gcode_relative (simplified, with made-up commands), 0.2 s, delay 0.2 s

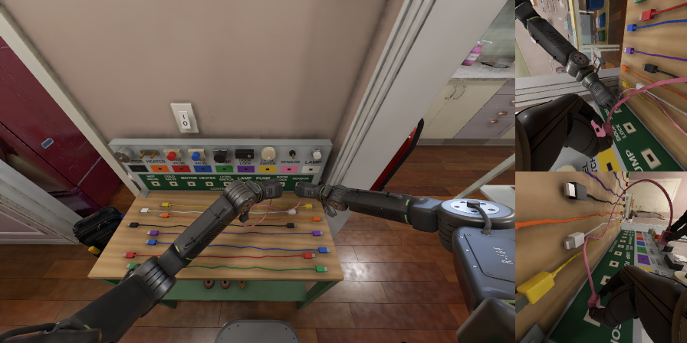R 622 -191 863, 80 -2 -60, 2 100 0, 6, tips 13 26 104, 13 52 105, 6 38 53, -9 36 47, -18 35 43. L 537 -51 967, 77 -1 -64, 1 100 0, 6, tips 13 -26 104, 13 -52 105, 6 -38 53, -8 -35 47, -18 -35 43. Base. Head 0 45. Camera 136 -1 1462, 71 0 -71, 0 -100 0

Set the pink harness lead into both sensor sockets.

T1 G91 G1 X0.8 Y0.1 Z0.5 A0.0 B0.0 C0.0 S0.0
T2 G91 G1 X-0.3 Y0.1 Z0.2 A0.0 B0.0 C0.0 S0.0
